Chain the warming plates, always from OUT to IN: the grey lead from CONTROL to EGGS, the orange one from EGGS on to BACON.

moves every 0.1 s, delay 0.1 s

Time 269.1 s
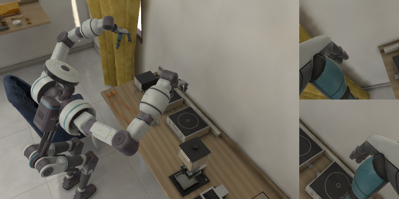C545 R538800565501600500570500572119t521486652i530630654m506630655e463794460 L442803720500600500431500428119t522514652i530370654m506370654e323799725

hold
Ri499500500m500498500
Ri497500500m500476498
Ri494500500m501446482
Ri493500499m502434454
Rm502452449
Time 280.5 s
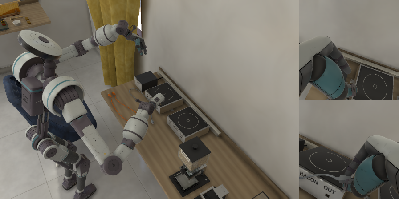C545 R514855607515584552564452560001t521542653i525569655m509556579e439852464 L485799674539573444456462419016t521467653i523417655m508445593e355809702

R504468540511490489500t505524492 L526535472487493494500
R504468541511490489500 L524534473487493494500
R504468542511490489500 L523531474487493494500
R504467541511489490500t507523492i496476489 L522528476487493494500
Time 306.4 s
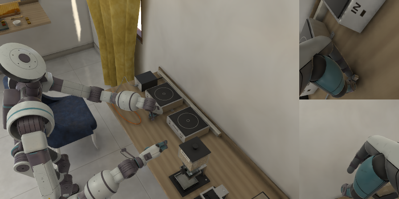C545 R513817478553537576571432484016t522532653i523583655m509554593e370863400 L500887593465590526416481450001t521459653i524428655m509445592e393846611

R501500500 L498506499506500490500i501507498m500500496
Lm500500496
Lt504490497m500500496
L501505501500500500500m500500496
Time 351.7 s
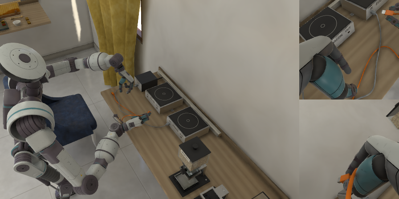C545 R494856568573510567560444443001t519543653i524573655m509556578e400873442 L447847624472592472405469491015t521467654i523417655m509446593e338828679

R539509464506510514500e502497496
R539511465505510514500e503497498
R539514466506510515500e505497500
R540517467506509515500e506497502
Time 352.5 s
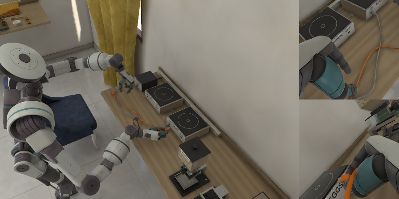C545 R528870539580532551557484420001t519543653i524573655m509556578e404870442 L447847624472592472405469491015t521467654i523417655m509446593e338828679

R530528482505508514500
R523524487504507511500
R515518492502505508500
R510512496501504505500
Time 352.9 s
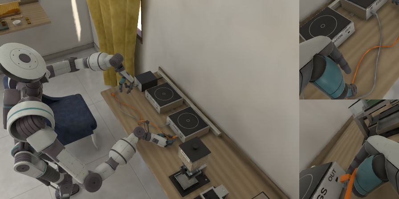C545 R539881533579542546551498414001t519543653i524573655m509556578e406870448 L447847624472592472406468491015t521467654i523417655m509446593e338828679

hold
R502502500500501501500
hold
hold
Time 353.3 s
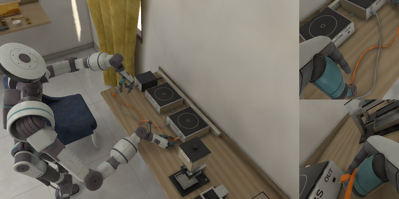C545 R540882533579543544549499413001t519543653i524573655m509556578e407870449 L447847624472592472405469491015t521467654i523417655m509446593e338828679

hold
hold
hold
hold
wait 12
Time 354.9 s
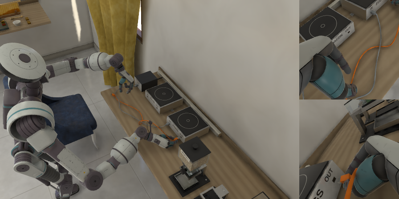C545 R540882533579543544549499413001t519543653i524573655m509556578e407870449 L447847624472592472405469491015t521467654i523417655m509446593e338828679

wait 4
R502501501505504502500e502501508
R505501503510508503500
R506501505511509503500
R506501505508508503500
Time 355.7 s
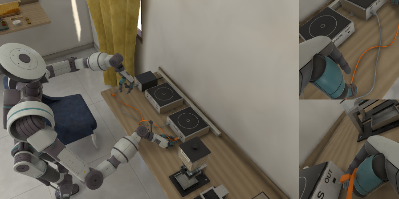C545 R541882533580541543543508410001t519543653i524573655m509556578e407872455 L447847624472592472405469491015t521467654i523417655m509446593e338828679

R506500503504505502500
R506499503
R505500502
R504500502
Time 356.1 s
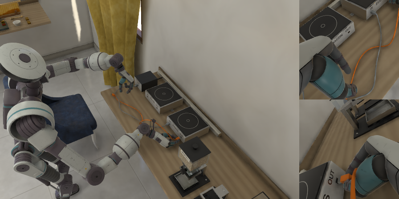C545 R544882535582541540538514409001t519543653i524573655m509556578e408872459 L447847624472592472405469491015t521467654i523417655m509446593e338828679

R504500502
R504500503
Re504497501
hold
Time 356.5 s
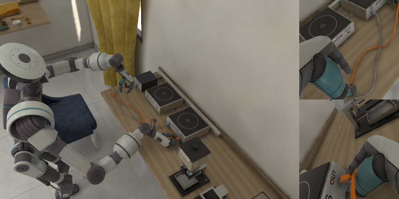C545 R545882535582541540538514408001t518543653i524573655m509556578e409871460 L447847624472592472405469491015t521467654i523417655m509446593e338828679

hold
hold
hold
hold
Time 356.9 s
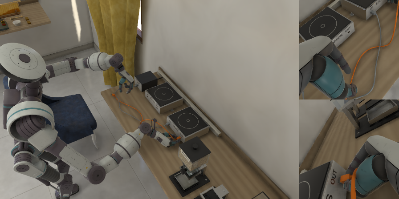C545 R545882535582541540538514408001t518543653i524573655m509556578e410871460 L447847624472592472405469491015t521467654i523417655m509446593e338828679

hold
hold
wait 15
R503500501501500500500
R504500502502500501500
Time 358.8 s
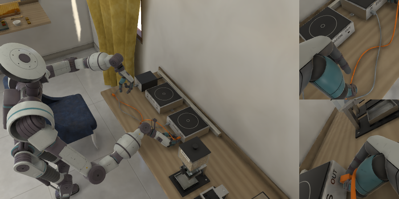C545 R545882535582541540538514409001t518543653i524573655m509556578e410871460 L447847624472592472405469491015t521467654i523417655m509446593e338828679

R506500503503500502500
R507500504504500502500
R508501504504500502500
R508501505503500502500
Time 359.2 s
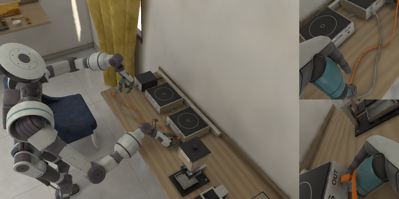C545 R546882536581541542537518409000t517544652i524573655m509556578e410871461 L447847624472592472405469491015t521467654i523417655m509446593e338828679

R508501505502500502500
R507501505502500501500
hold
hold
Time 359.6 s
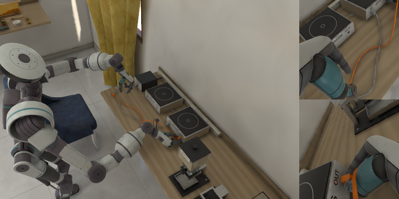C545 R547882536581541543537522410000t516544652i524573655m509556578e411871463 L447847624472592472405469491015t521467654i523417655m509446593e338828679

hold
hold
R502501502498499499500
R499501500495499498500
R498501500495499497500
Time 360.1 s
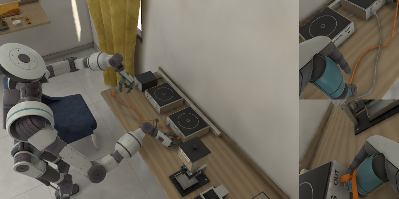C545 R547882536581541542537519409001t517543652i524573655m509556578e410871462 L447847624472592472405469491015t521467654i523417655m509446593e338828679

R498501500496500497500
R498500500497500498500
hold
hold
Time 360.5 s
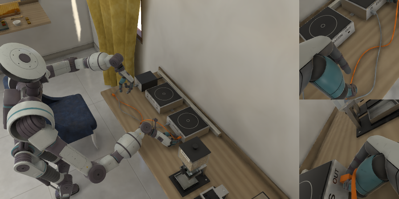C545 R547882536582540540538514408001t519543653i524573655m509556578e410871462 L447848624472592472406468491015t521467654i523417655m509446593e338828679

R500500500t506532487m500500501
R501500501t505522492i504475490m500500502
Rt504504498i501495497m500499509
R500500500t503492500i499509499m500500509
R496496497t503490501i499511500m500499506e500499493
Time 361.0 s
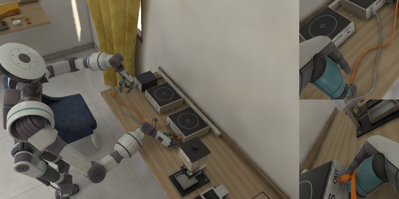C545 R547882536582541540538514408004t519540652i524575654m509555586e410871462 L447847624472592472405469491015t521467654i523417655m509446593e338828679

R490491494t503490501i499511500m500500503e497500487 L500500500
R481482488t501492501i499505501m500500503e493501480
R474476485t501495500i500501500e489503476
R474475484i500499500m500500503e490502477
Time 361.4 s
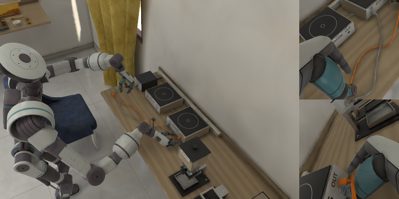C545 R541878533582540540538513408019t522530653i523585655m509555589e409871458 L447847624472592472406468491015t521467654i523417655m509446593e338828679

R480481488t501500500e492501482
R489489493t500501500m500500502
Rt500502500m500500502
Rt500502500
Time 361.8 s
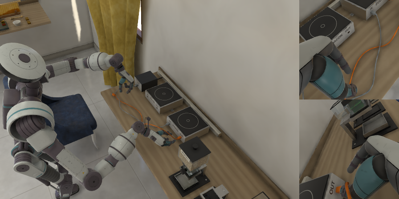C545 R534871529582541540538514409019t522530653i523584655m509555592e406872450 L447847624472592472405469491015t521467654i523417655m509446593e338828679

Rt500502500
R500500500t500502500
hold
hold
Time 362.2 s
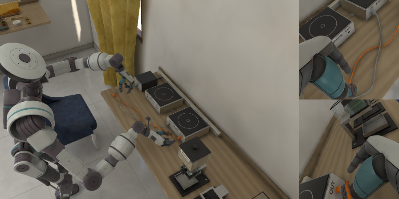C545 R534871529582541540538514409017t522532653i523584655m509555593e406872450 L447847624472592472405469491015t521467654i523417655m509446593e338828679

Rt500501500
Rt499501500 Lt500498500i500501500
R493501500501498502500 L496503506500497499500
R483501499502495505500t499501500 L490508514499493499500
R471497498502491508500e489499474 L480514528498488498500i500501500
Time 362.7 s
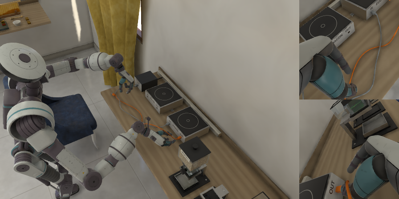C545 R534871529581541541539514409016t521533653i523584655m509555593e405872450 L447848625473592472405469490014t521466654i523418655m509446593e337828679

R462489497503488510500e490495466 L472517538497485497500
R461480497504487511500e493491464 L467519546497483497500
R463475500504487512500t501499500e498489469 L467520547497482497500
R468469505504486512500e505486477 L468520547498482497500
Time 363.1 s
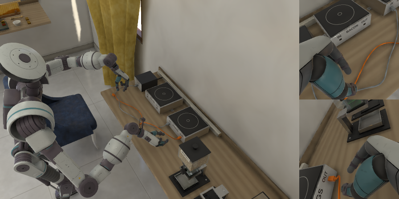C545 R519868529569549553549523416015t521534653i523584655m509555593e401871438 L438854638482592465408471473013t521465654i523419655m509446593e317826685

R469467512503485513500e510485486 L469522546498482497500
R472465522503485513500e517487499 L470522542497482497500
R474466532503486513500e523489512 L472521538497482497500
R479472542503487512500e525492524 L476522531497483498500
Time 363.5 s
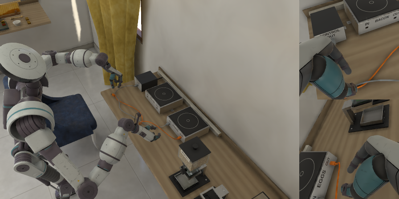C545 R504854535546556569560538429016t522533653i523584655m509555593e406865434 L424863658498591458418474449013t521465654i523419655m509446593e288815690

R483477549503488511500e525494534 L482519524498485498500
R486485554503489510500e524496541 L487518515498487498500
R488492555502490509500e521498543 L491516509498488498500
R491495548502492506500e516499538 L495512504499491498500
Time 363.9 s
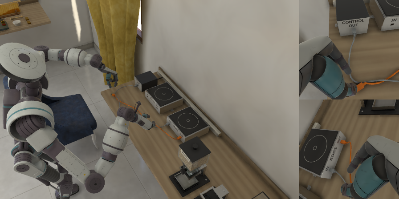C545 R496847555527559576563549440016t522533653i523584655m509555593e416863449 L418871666509589455429474434013t521465654i523419655m509446593e279808690

R494496537502495504500e511499530 L497508502500494498500
R497500522501497503500 L498506499500496499500
R499500509 L500502499500498500500
hold
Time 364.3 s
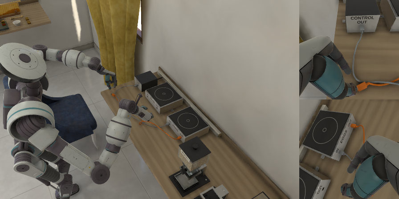C545 R494846569518559579564554445016t522533653i523584655m509555593e419863458 L417874667515588456434475429013t521465654i523419655m509446593e277807690

L500500500
hold
hold
L495510496502497498500
